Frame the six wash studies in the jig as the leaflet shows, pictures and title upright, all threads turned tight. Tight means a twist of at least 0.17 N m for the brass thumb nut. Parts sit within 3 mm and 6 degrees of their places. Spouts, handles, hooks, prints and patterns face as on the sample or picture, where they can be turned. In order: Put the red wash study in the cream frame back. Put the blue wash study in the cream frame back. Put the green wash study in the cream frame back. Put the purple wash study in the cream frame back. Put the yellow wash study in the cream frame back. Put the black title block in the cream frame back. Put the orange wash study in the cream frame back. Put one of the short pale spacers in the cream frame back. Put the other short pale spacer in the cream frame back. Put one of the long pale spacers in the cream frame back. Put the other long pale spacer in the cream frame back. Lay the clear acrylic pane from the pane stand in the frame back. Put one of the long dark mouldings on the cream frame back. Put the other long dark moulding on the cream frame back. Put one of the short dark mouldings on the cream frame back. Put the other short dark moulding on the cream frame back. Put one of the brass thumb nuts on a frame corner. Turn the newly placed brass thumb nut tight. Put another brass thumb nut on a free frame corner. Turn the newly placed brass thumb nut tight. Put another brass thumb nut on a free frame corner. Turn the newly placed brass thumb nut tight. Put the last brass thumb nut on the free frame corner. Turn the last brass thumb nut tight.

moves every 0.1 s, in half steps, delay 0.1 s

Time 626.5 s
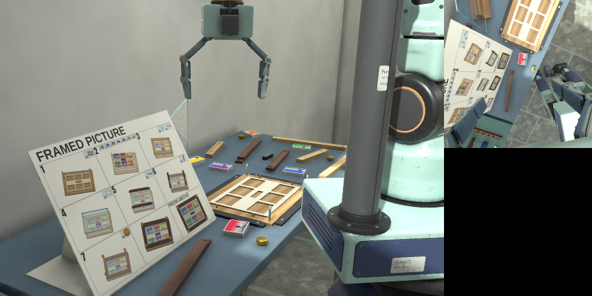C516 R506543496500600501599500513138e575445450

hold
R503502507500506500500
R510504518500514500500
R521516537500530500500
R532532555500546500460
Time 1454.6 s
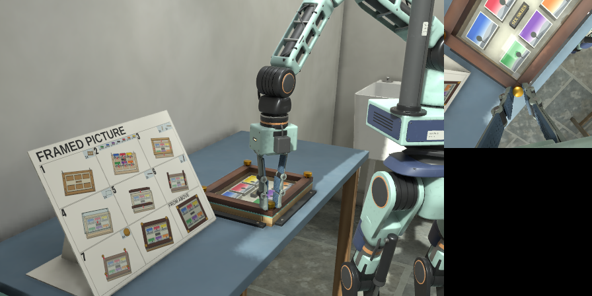C516 R533608521500600500598500521023e581480565

R504510503504596499500e507502477
R504510503502560498500
hold
hold
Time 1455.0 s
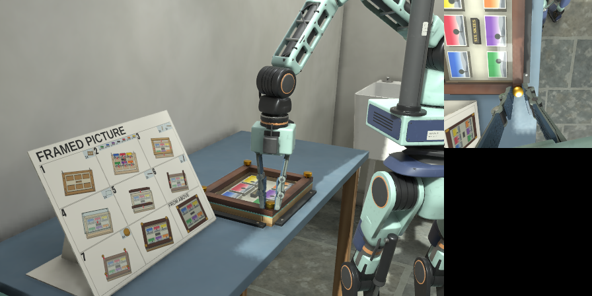C516 R533608521499600501597501475023e583479562

hold
R500500500500500500500
hold
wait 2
R500500500500498500510
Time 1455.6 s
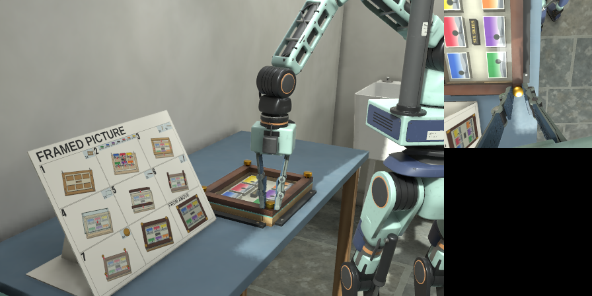C516 R533608521499600501597501475023e583479562

R500500500500500500509
R500500500500500500500
hold
R500502500500482498500
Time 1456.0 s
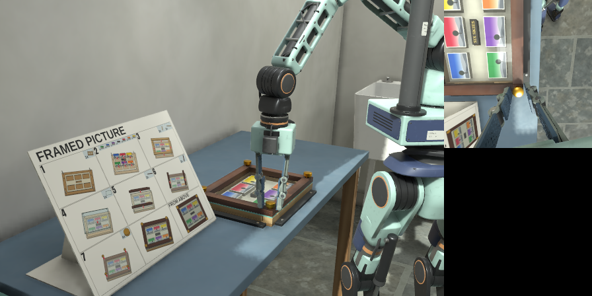C516 R533608521499600501597501475032e583479562

R502506500500438498500
R502508500500402500500
R502504500498392500500
R502504498498390498500
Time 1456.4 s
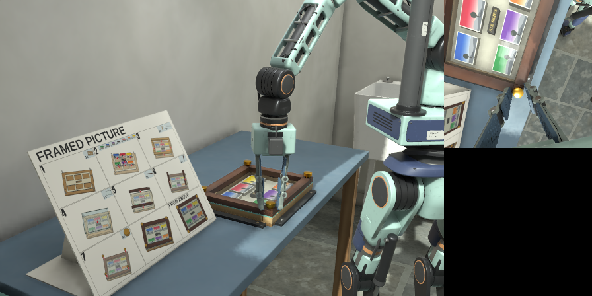C516 R533609521500600502597500525032e580481566

R502504498498386498500
R502504498498386500500e478520537
R503502496498388500500
R500502498498388500500
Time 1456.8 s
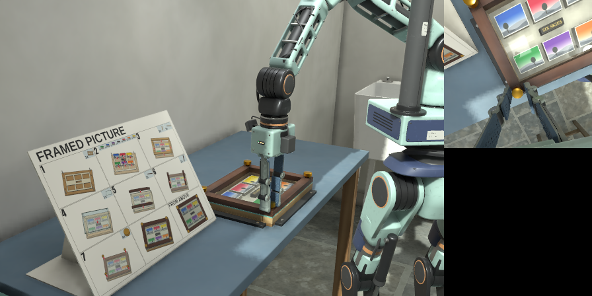C516 R533609521500600502545498589032e576484574

R498502500498388500500
R498502502498388500500
R498500500498388500500
R498500498498386500500
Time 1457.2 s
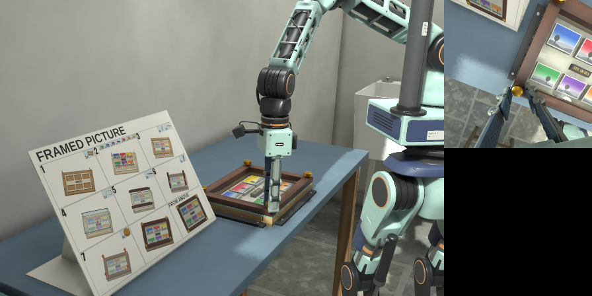C516 R533609521500600502464498593032e573488580

R500500500498388500500e483528532
R500500500498388500500
R498500500498390500500
R500500498498388500500
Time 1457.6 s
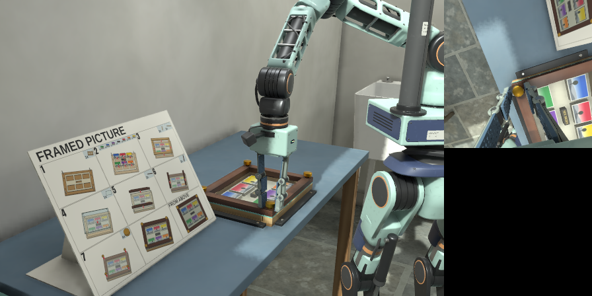C516 R533610521500600502406500534032e570494586

R500500500498388500500
R500500500498388500500
R498500502498388502500e493522523
R500500500498388502500
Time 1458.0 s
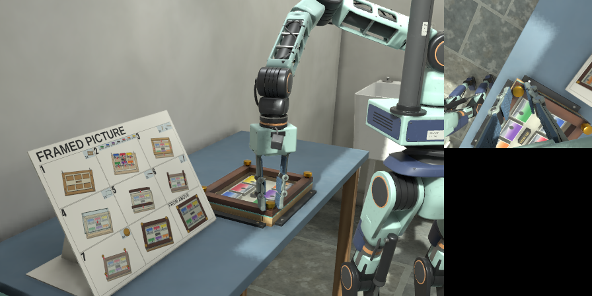C516 R533610521501600501412501452032e568499590

R500500500498390502500
R500500500500388500500e493526517
R500500500500388500500
R500500500500406500480
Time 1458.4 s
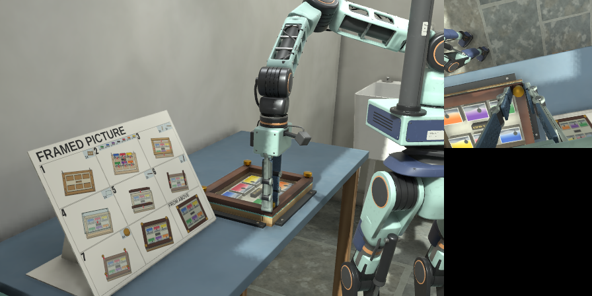C516 R533610521501600502477502403032e566504593

R500500500498450502500
hold
R500500502500498500500
hold
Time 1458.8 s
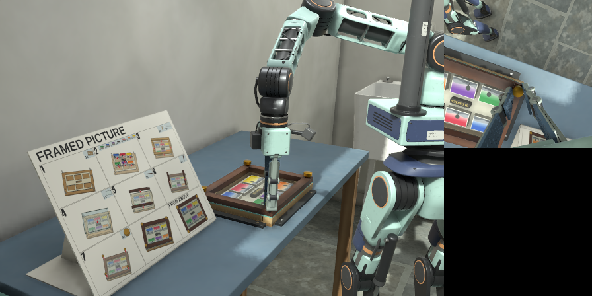C516 R533610521500600501510501401023e566505594

hold
hold
hold
R500500502502546500500
R500500502502590498500e503486490
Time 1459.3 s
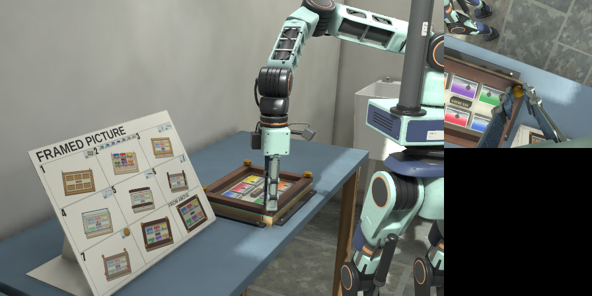C516 R533610521500600501506501400023e566504594

R500500502502606498500
R500502502502606498500
R500502502502608498500e506480485
R502502502504608499500
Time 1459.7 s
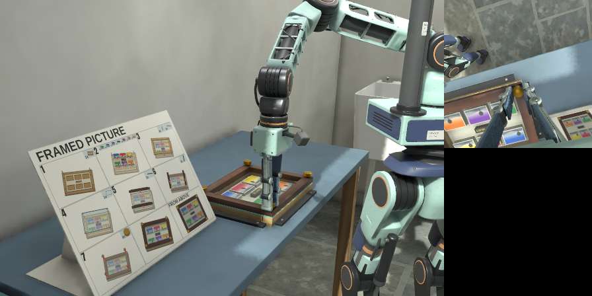C516 R533610521500600500434500425023e568499592

R502502500504608499500
R502502500503606496500e505486481
R502502500503606496500
R502502500503608496500
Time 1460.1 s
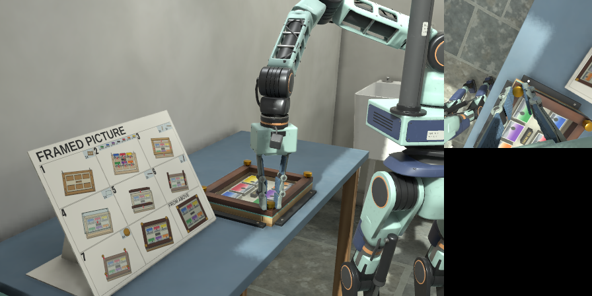C516 R533609521500600501400500496023e569495587

R502504500502608498500
R502504500502606498500e509484479
R502504500502606498500
R502504500502608498500
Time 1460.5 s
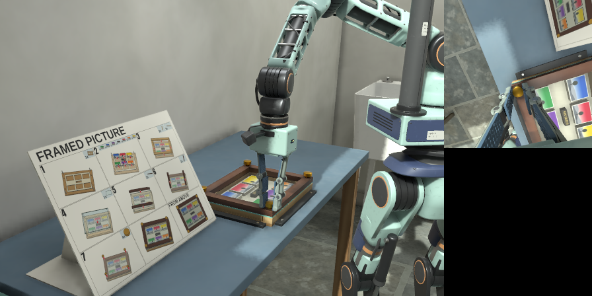C516 R533609521500600501428499570023e572490582

R502504500502606498500
R502506500502606498500
R504506501502606498500e510486475
R504506503502608498500
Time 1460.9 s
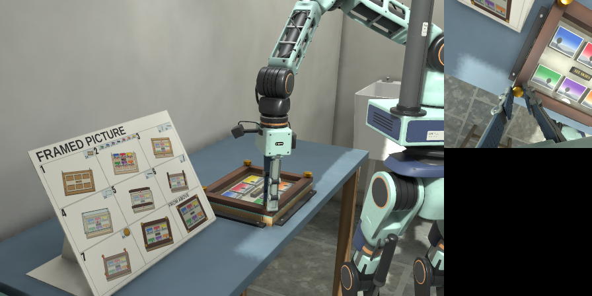C516 R533609521500600501501499600023e574486577

R504506503502606498500
R504508503502606498500
R504508503504606499500
R504508503504606499500
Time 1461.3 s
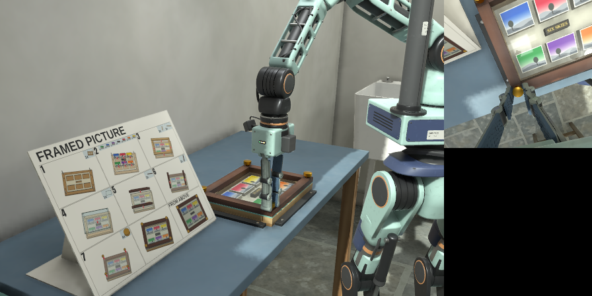C516 R533609521500600500573500569023e578482570

R504508503504606499500
R504508503503608496500e513498470
R504510503503608496500e512500471
R504510503504600499500e510500475
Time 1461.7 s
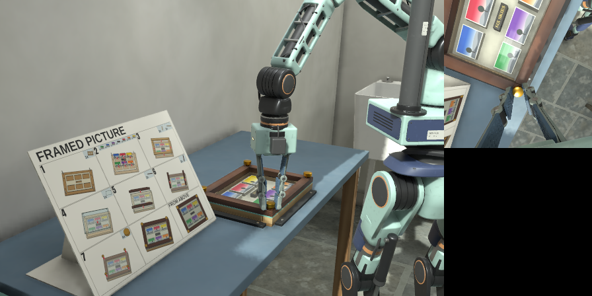C516 R533609521500600500600500495023e582480563

R504510503504560499500
R504510503502522498500
hold
hold
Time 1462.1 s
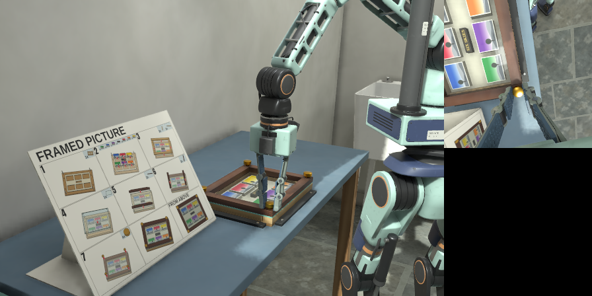C516 R533609521500600501591501458023e582480562

R500500500500500500500
hold
hold
hold
R500500500500498500510
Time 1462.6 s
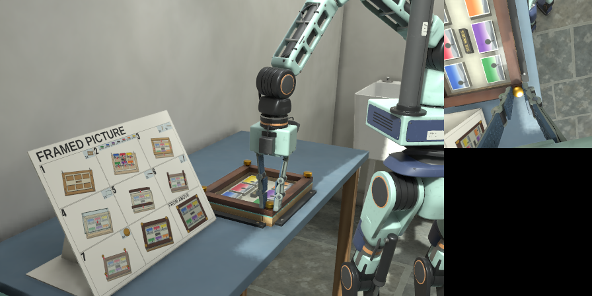C516 R533609521500600501591501458023e582479562

R500500500500498500509
R500500500500500500500
hold
R500502500500482498500
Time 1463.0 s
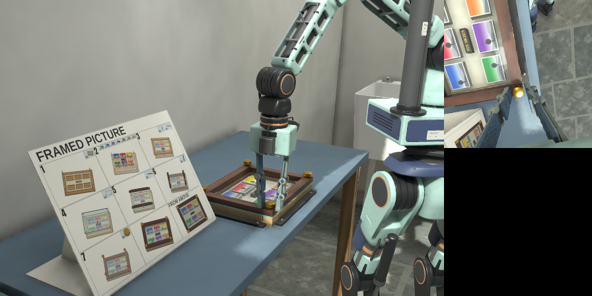C516 R533609521500600501591501458032e582479562

R502506500500436498500
R504508501498400500500
R504508499498384500500
R505506497498382498500
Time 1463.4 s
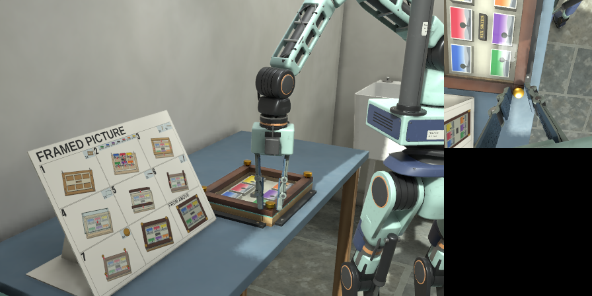C516 R533609522500600501600500509032e580481567

R503506494498382498500e476522539
R503506496498384498500
R502504498498382498500
R505504497496380497500
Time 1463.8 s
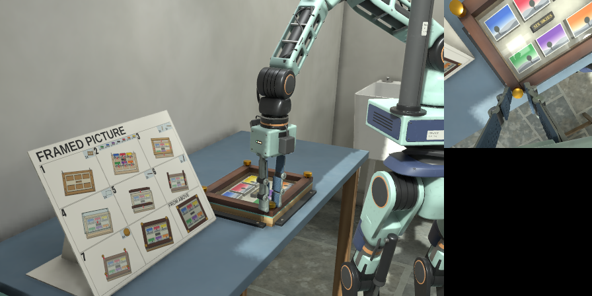C516 R533609521500600502557499582032e576485574

R500504498496384499500
R498504500498384500500
R496504499498384500500e481530534
R496502499498386500500
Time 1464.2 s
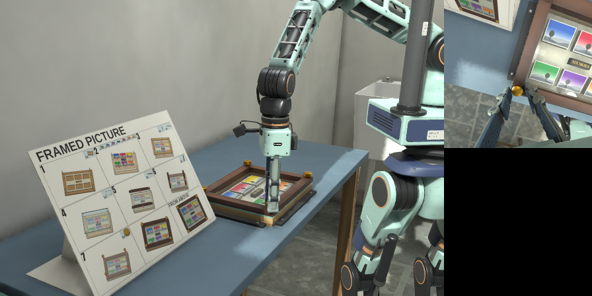C516 R534609521500600502473498596032e572489581

R498502500498384500500
R500502498496382499500
R500502498496384499500
R500502500498384502500e488528527
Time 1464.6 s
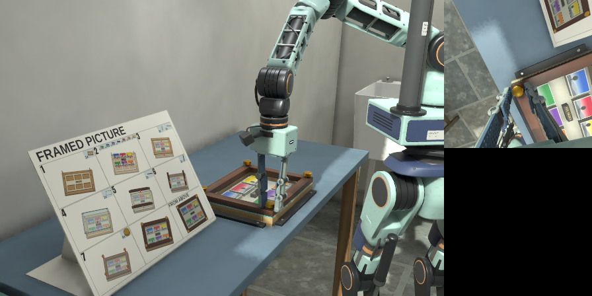C516 R533610521501600502409500541032e569494586

R500502500498384502500
R500502500498384500500
R498500500498384500500
R498500500498384500500
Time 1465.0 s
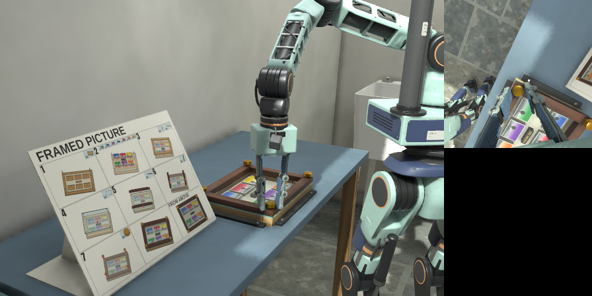C516 R533610521500600502410501457032e568499591

R500500500498384500500e491528519
R500500500498384502500
R500500500498384502500
R500500500500402500480
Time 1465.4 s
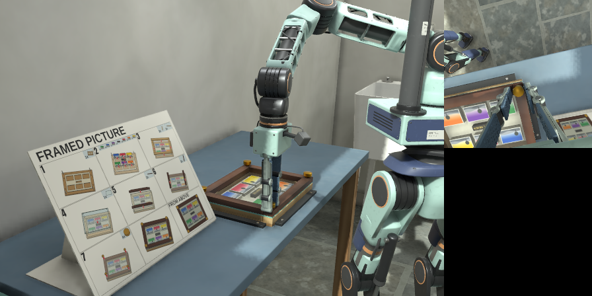C516 R533610521500600501475501403032e566504594

R500500500500446500500
hold
R500500502500498500500
hold
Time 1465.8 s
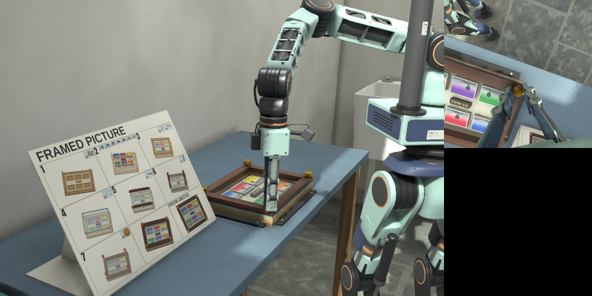C516 R533610521501600501510501401023e566505594

hold
hold
hold
R500500500500546500500e501496496
R500500500502590500500
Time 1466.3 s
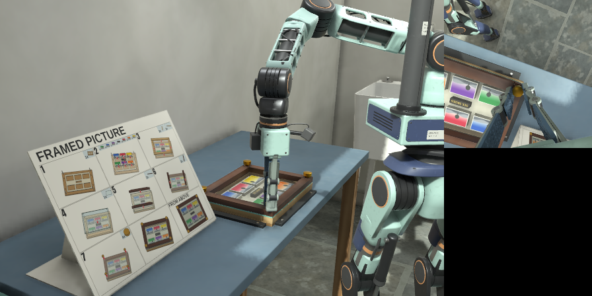C516 R533610521501600501506501400022e566505594

R500500500502604500500e503486490
R500500500502608498500
R500502500502608498500
R500502500502608498500
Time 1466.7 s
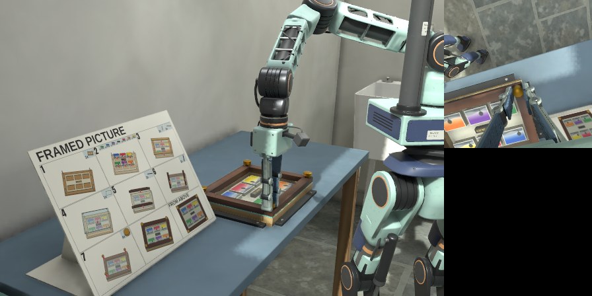C516 R533610521500600501433501426022e567501592

R500502500502606498500
R500502498502606498500e505484481
R500502498503606496500
R500502498503608496500
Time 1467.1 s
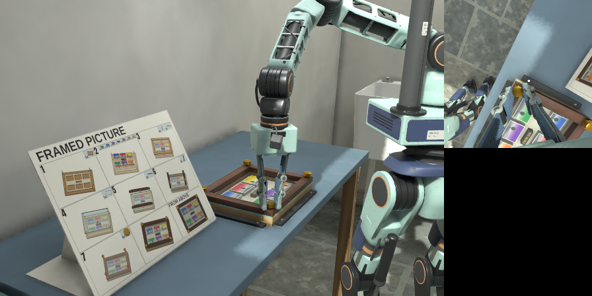C516 R533610521500600501400500496022e569496588

R500502498502608498500
R500504498502608498500e509482479
R500504500500608498500
R500504500502608500500
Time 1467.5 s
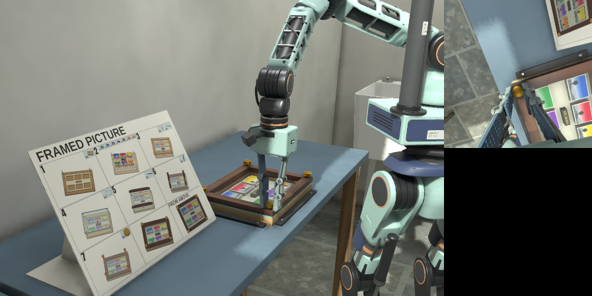C516 R533610521500600501428499570022e571491583

R500504500502606498500
R500504500502604498500e509488477
R500506500502578498500
R500506500500550498500
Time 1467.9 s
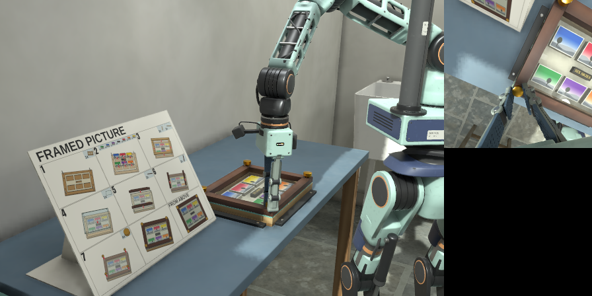C516 R533610521500600501496499600022e573487579

R500506500500540498500
R500506500500536498500
R500506502502534498500
R500506502502540500500
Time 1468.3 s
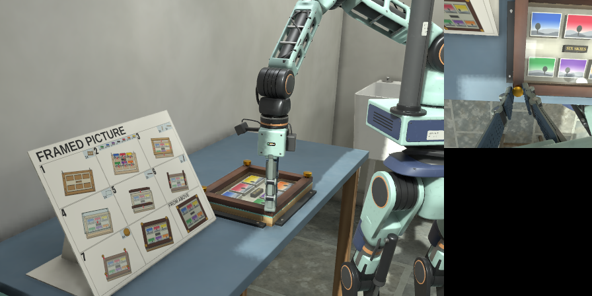C516 R533609521500600501525499597022e574486576

R500506502502566498500
R502506502502592498500
R502508502502604498500
R502508502504606499500e513490470
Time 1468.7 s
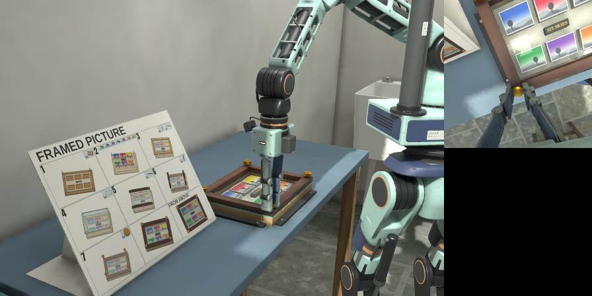C516 R533609521500600500572500569022e577483571

R502508502504608499500e513494470
R502510502504602499500
R501510504502578498500
R503510505502550498500
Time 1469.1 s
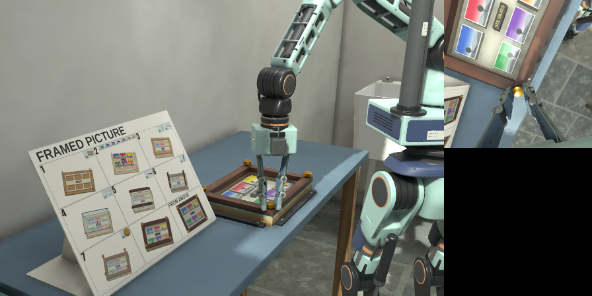C516 R533609521499600501600501500022e580481565

R503510505503538496500
R503510505501536496500
R503510505500536498500
R503510505500534498500
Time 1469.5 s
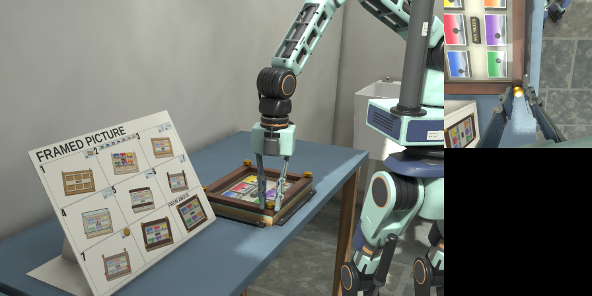C516 R533609521499600501596501471022e582480563

R503510505501520496500
hold
hold
R500500500500500500500
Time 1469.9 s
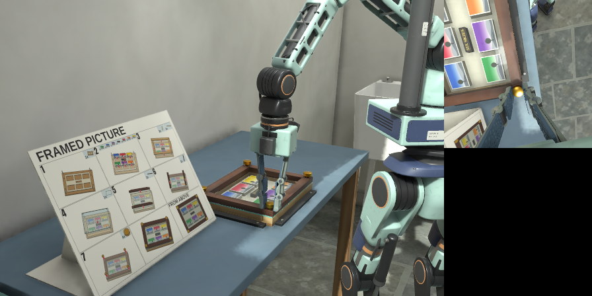C516 R533609521499600501591501459022e582480562

hold
hold
hold
R500500500500500500510
R500500500500500500509
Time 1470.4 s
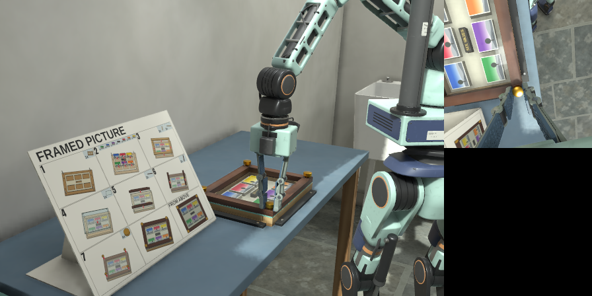C516 R533609521499600501591501459022e582479562

hold
hold
R500502500500496500500
R502506502500468498500
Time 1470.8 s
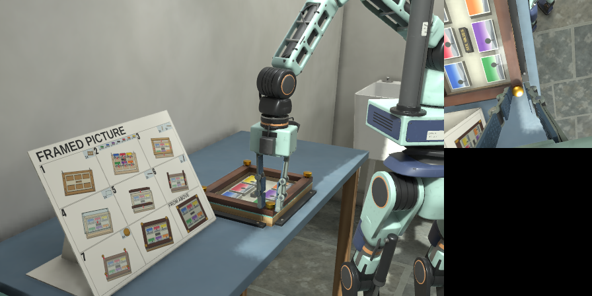C516 R533609521499600501591501459031e582479562

R504508503500432498500
R504510501500412498500
R502510498498406498500
R503510494498404498500
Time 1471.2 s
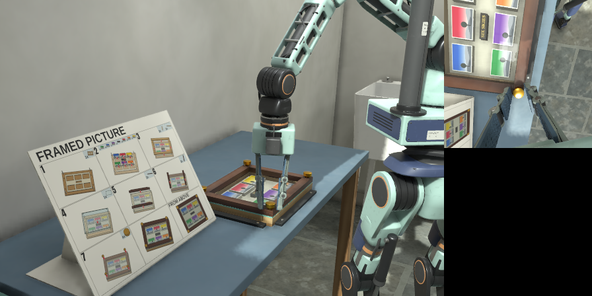C516 R533609522499600502600501507031e580481566

R503508494498408498480
R505508495498436498500
R505508497498474498500
hold
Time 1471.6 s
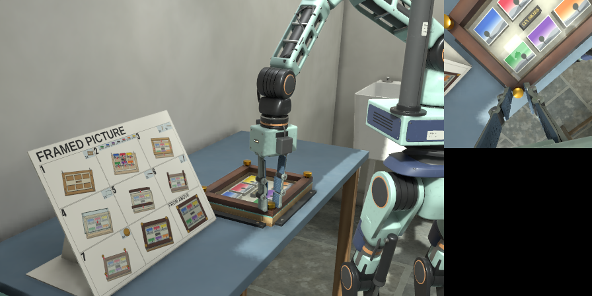C516 R533609521499600501582500557024e578482570

hold
hold
hold
hold
R504508499500532498500e499504496
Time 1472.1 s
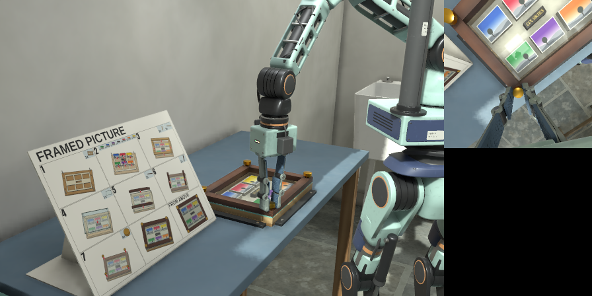C516 R533609521499600501581500558023e578482570

R504508499500560498500
R504508499500546498500
R504508499500518498500
hold
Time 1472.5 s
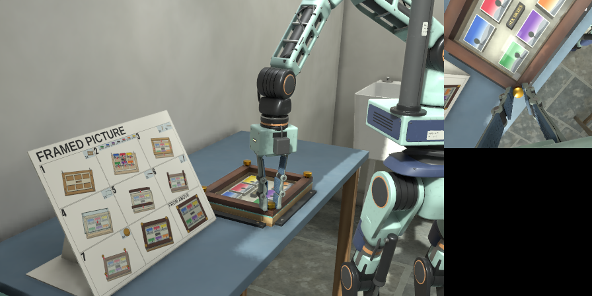C516 R533609521499600501594500533023e579481568

hold
R504508499500534498500
R504508499500562498500
R502510498502546498500
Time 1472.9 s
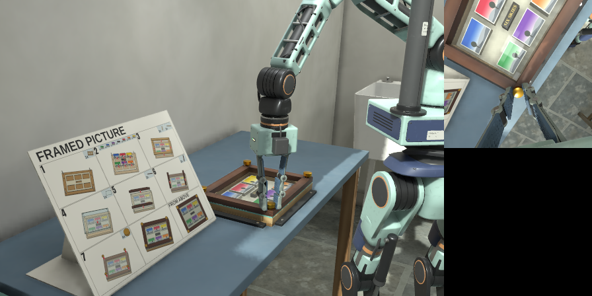C516 R533609521499600501599501517023e580481566

hold
R502508500500504498500
hold
R502508500500506498500
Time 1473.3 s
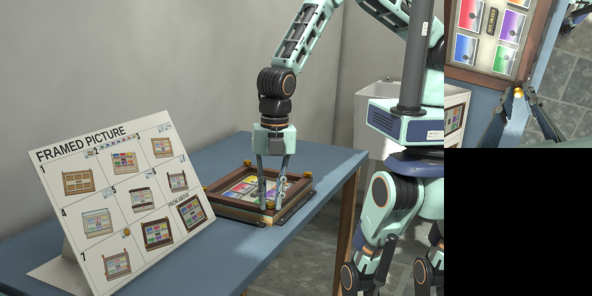C516 R533609521499600501600501504023e580481565

R502510500500522498500
R502510500500538498500
R502510500500530498500
hold
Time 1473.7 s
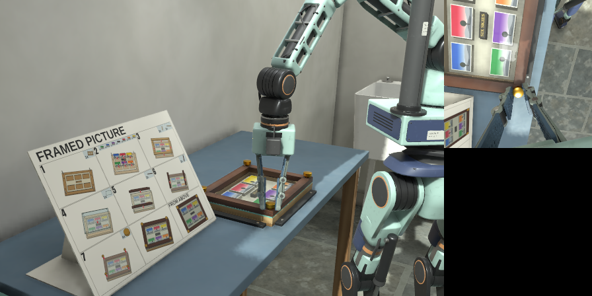C516 R533609521499600501599501487023e581480564

hold
R498502500500500500500
hold
hold
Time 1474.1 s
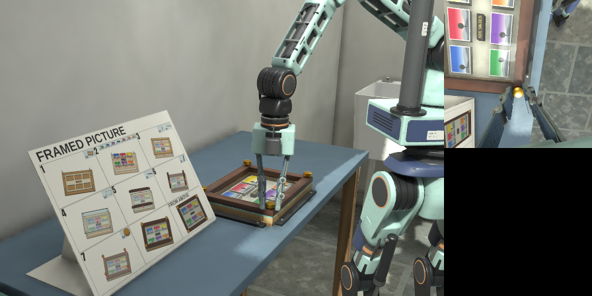C516 R533609521499600501599501486022e581480564

hold
R500500500
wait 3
R500500500500500500510
R500500500500500500509
hold
